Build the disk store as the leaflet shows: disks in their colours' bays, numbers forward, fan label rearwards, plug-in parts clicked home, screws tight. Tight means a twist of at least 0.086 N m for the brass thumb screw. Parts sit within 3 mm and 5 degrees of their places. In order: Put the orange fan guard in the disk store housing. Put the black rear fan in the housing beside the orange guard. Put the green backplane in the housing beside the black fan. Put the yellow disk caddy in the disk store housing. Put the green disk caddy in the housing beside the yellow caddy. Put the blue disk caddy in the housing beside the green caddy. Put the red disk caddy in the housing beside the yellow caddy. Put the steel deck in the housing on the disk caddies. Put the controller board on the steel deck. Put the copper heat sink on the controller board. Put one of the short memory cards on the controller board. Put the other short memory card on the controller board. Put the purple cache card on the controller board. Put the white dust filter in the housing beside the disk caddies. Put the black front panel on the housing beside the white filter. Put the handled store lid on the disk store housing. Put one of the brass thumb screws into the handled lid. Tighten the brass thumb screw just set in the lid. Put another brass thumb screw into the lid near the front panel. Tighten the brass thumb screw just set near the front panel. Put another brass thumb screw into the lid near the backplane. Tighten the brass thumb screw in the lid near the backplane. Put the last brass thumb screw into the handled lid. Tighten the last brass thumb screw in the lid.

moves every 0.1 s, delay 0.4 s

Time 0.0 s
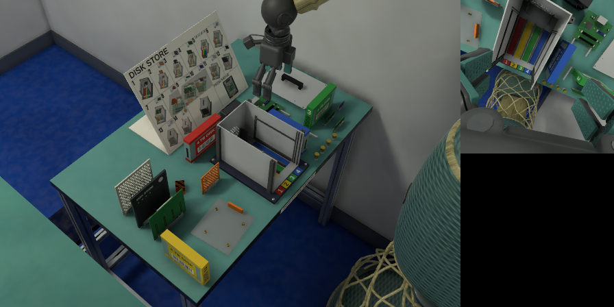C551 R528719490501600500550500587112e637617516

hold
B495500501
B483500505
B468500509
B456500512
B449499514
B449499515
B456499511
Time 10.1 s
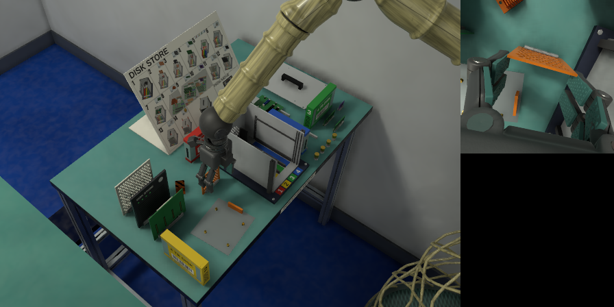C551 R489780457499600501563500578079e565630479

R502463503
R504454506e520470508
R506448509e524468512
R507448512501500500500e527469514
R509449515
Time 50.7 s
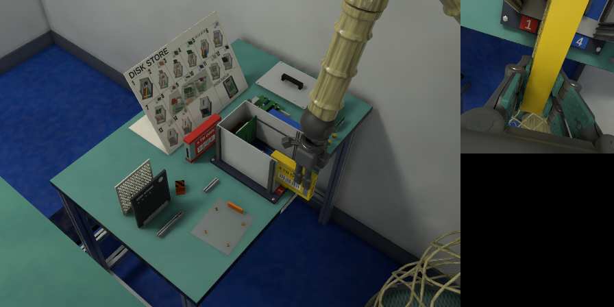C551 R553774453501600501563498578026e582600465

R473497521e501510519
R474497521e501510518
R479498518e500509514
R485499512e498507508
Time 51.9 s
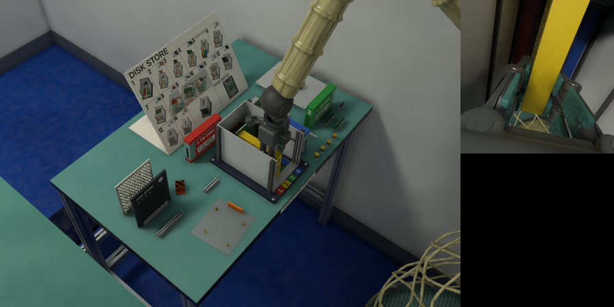C551 R530775472501600501563498578026e583611493

R500500500500500500511
hold
hold
hold
hold
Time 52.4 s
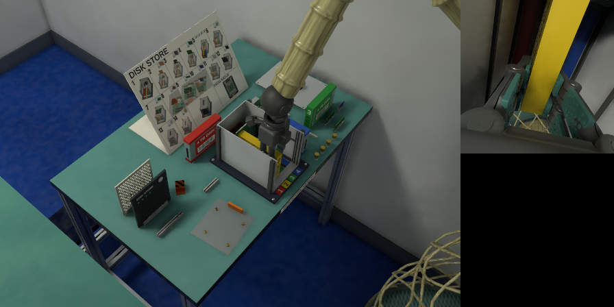C551 R530775472501600501563499578026e583611493

hold
R501499499
R500491499
R500481500
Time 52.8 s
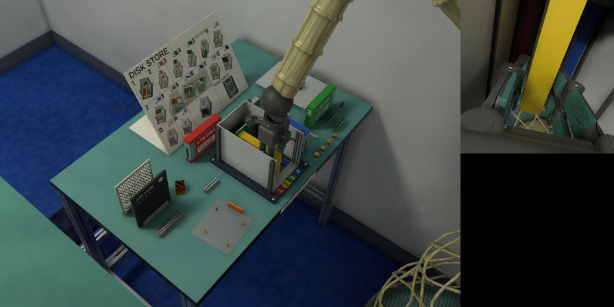C551 R530775472501600501563499578032e583611493

R500470500
R501462499500500500513e524479507
R501455500e530475510
R502451502500502500500e534474510
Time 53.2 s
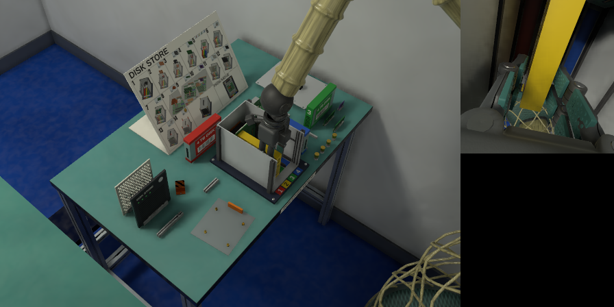C551 R530773472501600501563499578037e584610493

R509458512500510500500e534476509
R517471523500519500500e531479508
R522486531500525500500e525484505
R524497534500528499500
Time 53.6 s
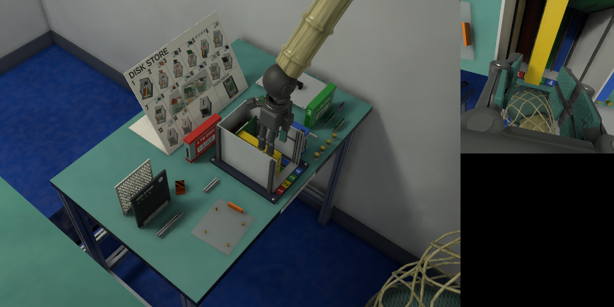C551 R530755472500600501563499577050e594601496

R524503534500528499500
R524504534500528500500
R525507534500528500500
R525510535500528500500e507498503
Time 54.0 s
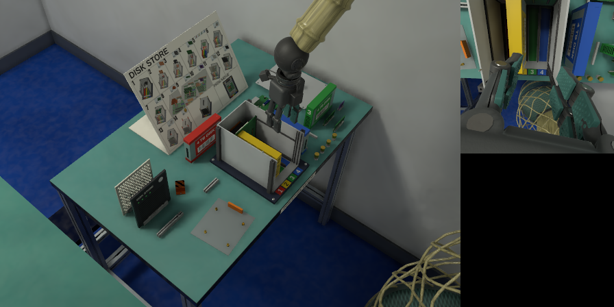C551 R538744483500600501583500555050e608591499

R524514535500527500500e503501505
R524517535500527500500e499503504
R524519534501528500500e495505505
R524522533501528500500e493508507
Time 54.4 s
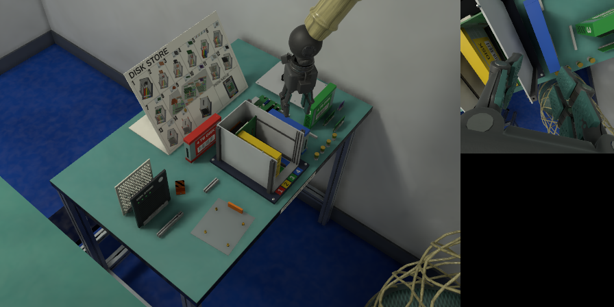C551 R549747498500600500599500515050e613588500

R524523533500527500500
R523522533500526500500
R519517526501521500500
R513512517501515500500
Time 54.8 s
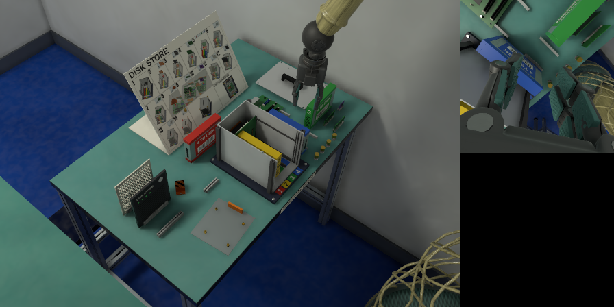C551 R559754513500600500596500473050e614589503

R507506508501508500500
hold
hold
R500499500
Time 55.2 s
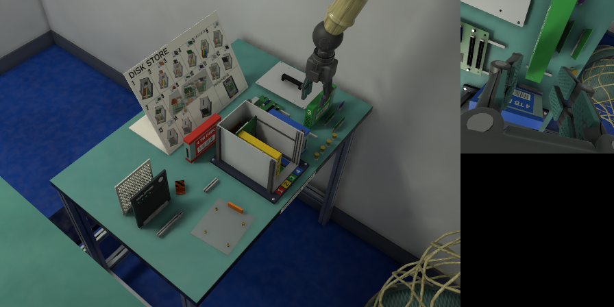C551 R568763526500600500581500441050e612594508

hold
hold
R500507499
R500514499
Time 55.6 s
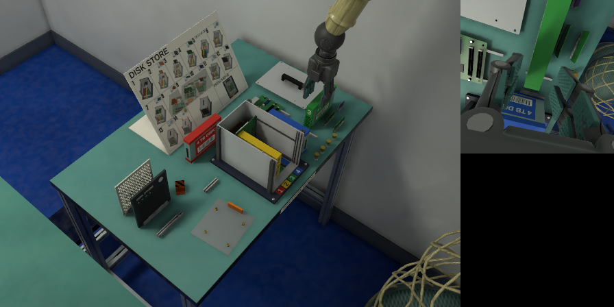C551 R569764528500600500578501438050e611595509

R499518500
R498519500
R500520499
R500519499500500500500
R500516499
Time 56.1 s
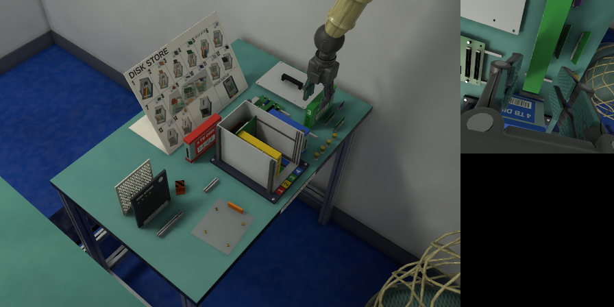C551 R569767527500600501578500438050e608597509

R500512500
R500506500
hold
hold
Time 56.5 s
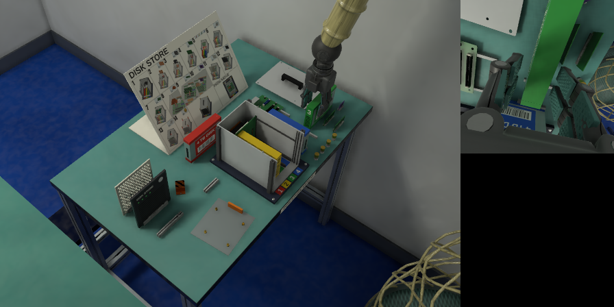C551 R569776528500600500578500438050e602604511

R500499499500500500460
R500500499500500500460
R500500500500500500460
R500500500500500500462
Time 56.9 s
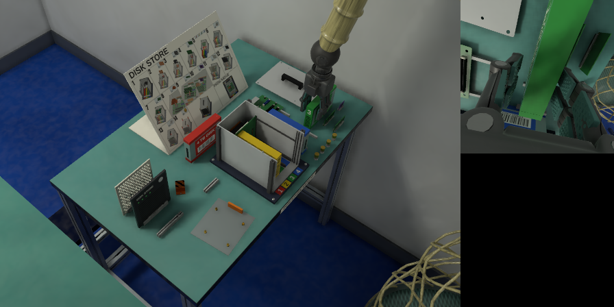C551 R569780528500600500578500438050e600606512

hold
hold
hold
hold
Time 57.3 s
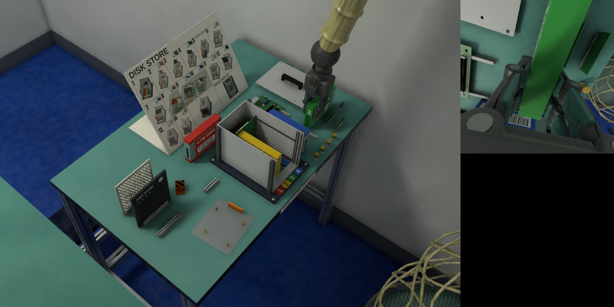C551 R569780528500600500578500438026e600606512

R500489499
R501477498e516483496
R501465491500495499500
R501455481501489499500
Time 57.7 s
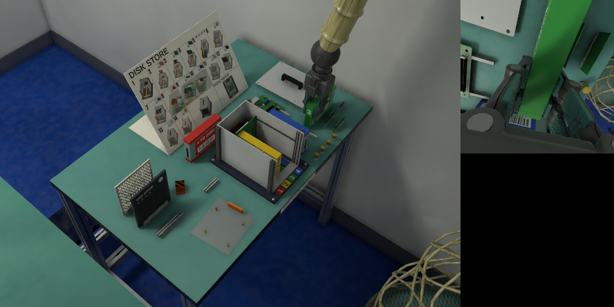C551 R569780528500600500578500438026e600606512

R499454471501483500500
R498458463501479500500
R499462460501477499500
R499463459501475500500e524475478
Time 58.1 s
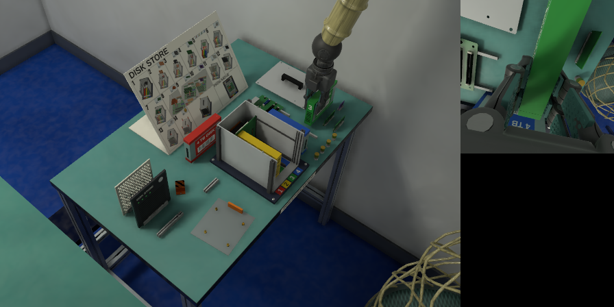C551 R569772526500600499580500440026e607600511

R499465457500474500500e525479483
R499468455500474500500e523481486
R498471454501473500500e520485486
R498473453501472500500e519488489
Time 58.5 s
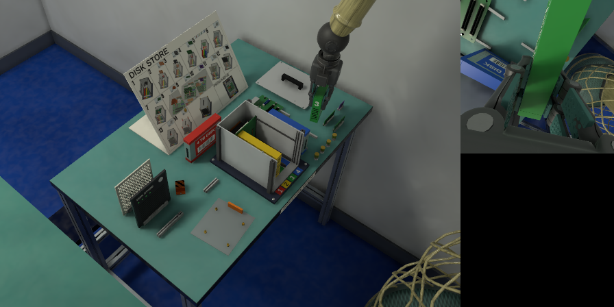C551 R568754512500600500594500466026e616586500

R499475452500472500500
R499477453500472501500
R499483453500472501500
R498490452500472500500e498500497
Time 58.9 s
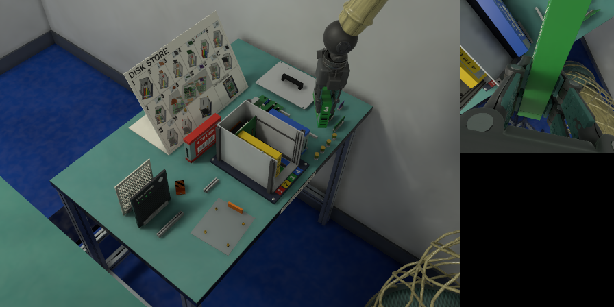C551 R568742495499600500600501500026e627577493

R498503454500473500500e484505495
R498517459500475501500e471510488
R499533470500483501500
R499545482500490500500
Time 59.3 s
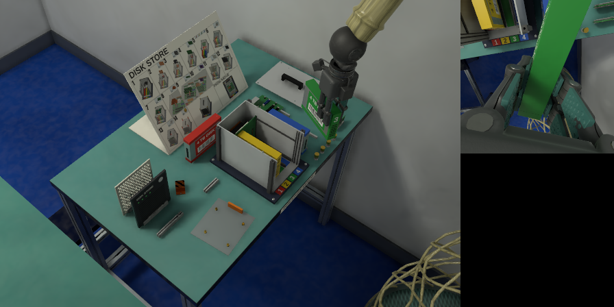C551 R568732473499600500589501546026e632573490

R499549490500495500500
R498548495500497501500
R499545498
R499541499
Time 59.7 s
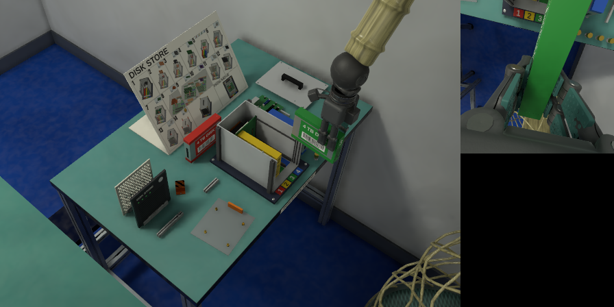C551 R567739456499600499567501574026e620577485

R499532500
R500521500
R501509501
hold
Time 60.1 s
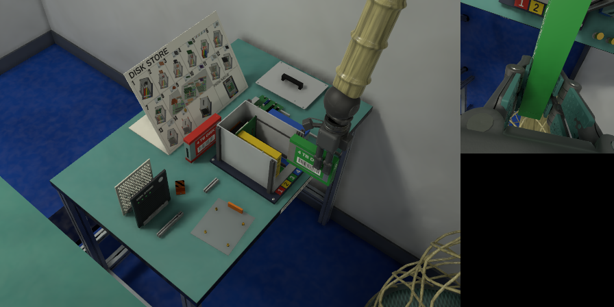C551 R566761453500600498563502578026e597587472

hold
hold
R497504501
R494509503
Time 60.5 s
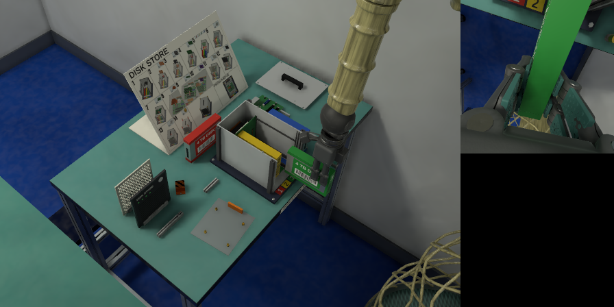C551 R566772453500600498563502578026e586595463

R492508505501500500500
R490504507
R488500510501499501500e499506514
R486498512e502504519
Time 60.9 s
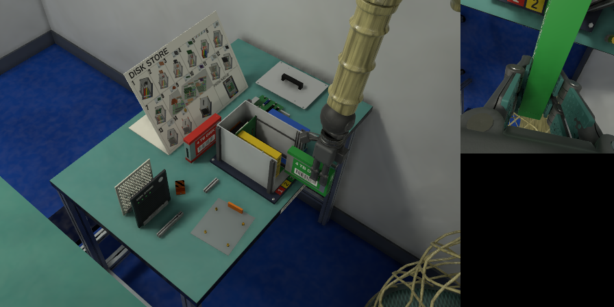C551 R566772454499600498563502578026e586596463

R482498515e503505522
R478498518e503508525
R477498519e503507526
R478497518e503507523
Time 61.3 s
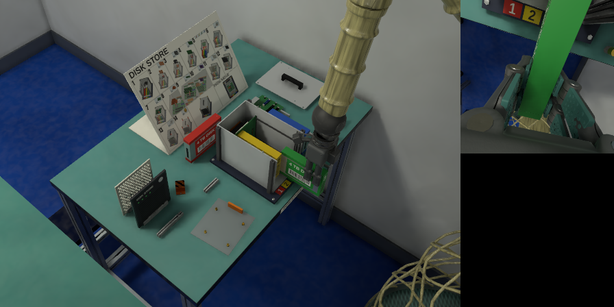C551 R561776457500600499563501578026e583600468

R482498514e502507516
R488499510e501505508
R494499505e499502500
Re498500495
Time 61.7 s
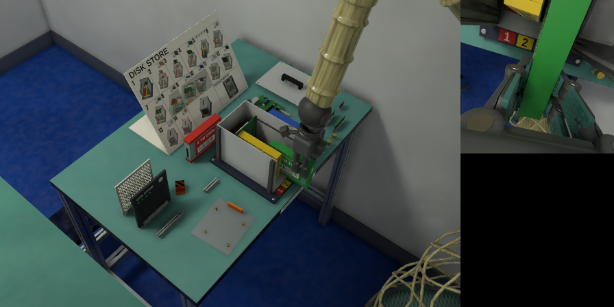C551 R552776464500600499562501578026e585603482

hold
hold
hold
R500500499500501500512
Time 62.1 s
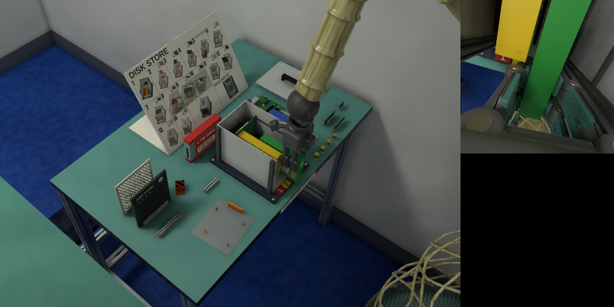C551 R547776469500600499562501578026e585606489

hold
hold
hold
R502499499
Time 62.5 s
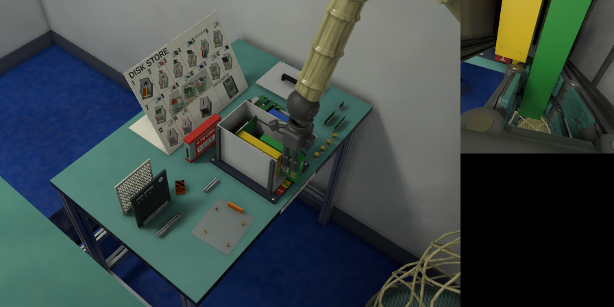C551 R547776469500600499562501578026e585606489

R507499495
R514499489
R521497482501500500500
R524495479
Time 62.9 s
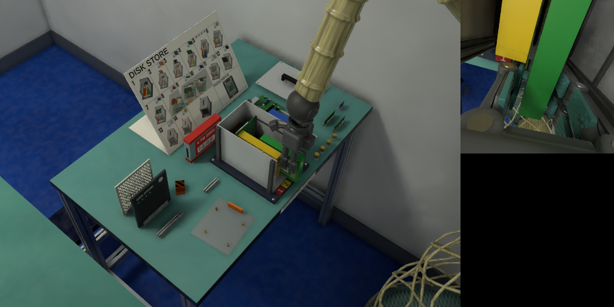C551 R547776469500600499563501578038e585606488

R521494482501500499500
R514495488501500499500
R507498494
hold
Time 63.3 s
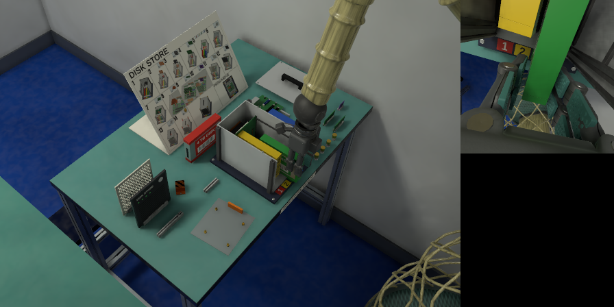C551 R552776465500600499563501578038e584602480

hold
R500500500500500500462
hold
hold
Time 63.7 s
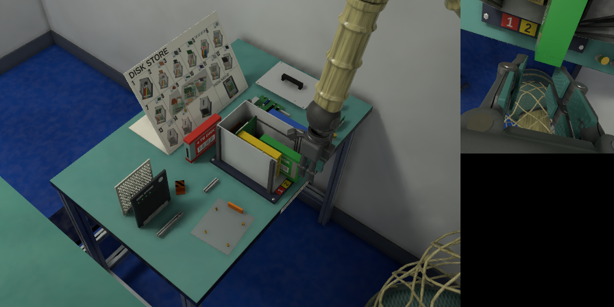C551 R559774459500600501563499578038e584599470

hold
R500499501
R494499505
R487500510
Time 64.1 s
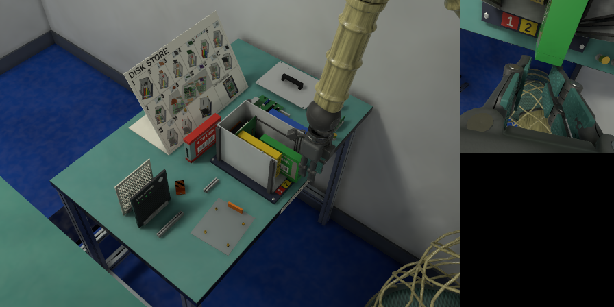C551 R559774459500600501563499578017e584599470

R481500515
R477500519e504510533
R478500518e504510530
R482500515e502508521
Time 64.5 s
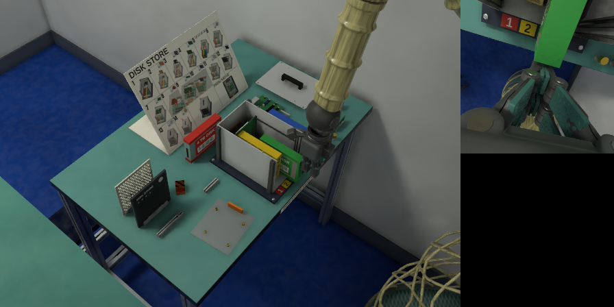C551 R558774460500600501563499578000e584599472

R486500511e500505511
R490500507e500503506
R495500503
hold
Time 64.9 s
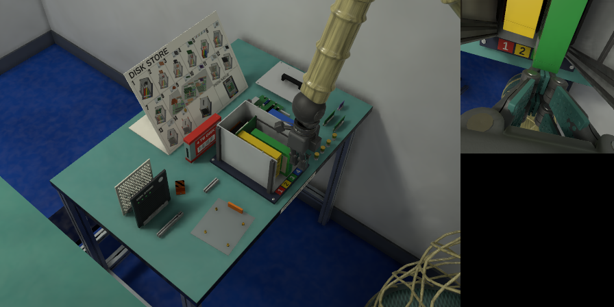C551 R549774467501600500563499578000e586603485

hold
R505497496
R512492490
R515478487
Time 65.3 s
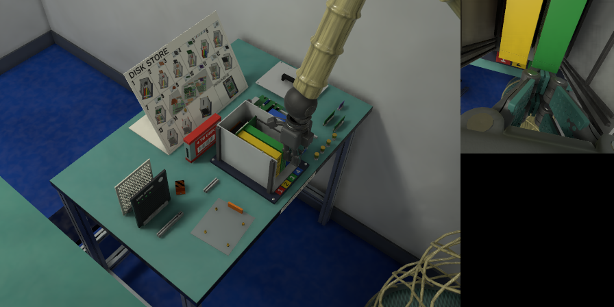C551 R546774470501600500563499578000e586605489

R512463488
R508453494e539472514
R504450499e544474523
R501451501e543478522
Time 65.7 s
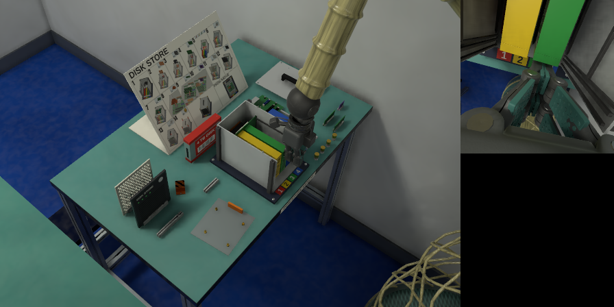C551 R548773468501600500563499578000e587602486

R500455499e538482518
R500465498500500499500e529488513
R500477499e518493508
R499489500
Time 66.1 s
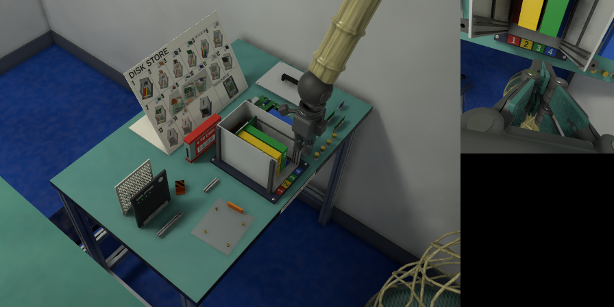C551 R551754465500600501563499578000e603590490

hold
hold
hold
hold
